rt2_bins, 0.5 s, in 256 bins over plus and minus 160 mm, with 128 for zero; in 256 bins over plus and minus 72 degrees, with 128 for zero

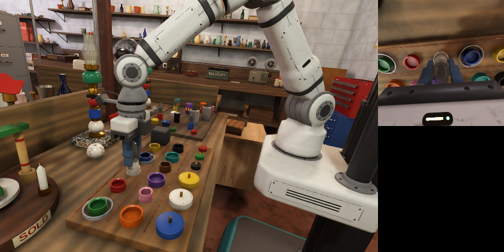R 474 387 70, 0 0 -100, 18 -98 0, 31. Camera 167 747 340, 37 -86 -35, -90 -42 9

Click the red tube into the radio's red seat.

0 128 128 138 128 128 128 161
